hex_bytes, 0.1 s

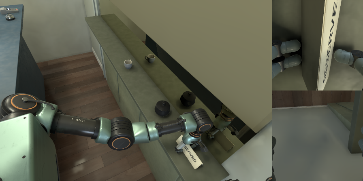R 397 665 95, 0 100 0, -43 0 90, 126, tips 0 -75 146, 12 74 147, -12 74 147. L 269 742 334, 0 100 -4, -90 -2 -43, 45, tips 0 32 129, 12 -31 131, -12 -31 131. Camera 1865, 2 71 70, 100 -3 0

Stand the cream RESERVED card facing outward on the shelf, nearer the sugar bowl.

8008008008008008000008008008008008008008008008008008008008008008008F48008008008008008008007F280B
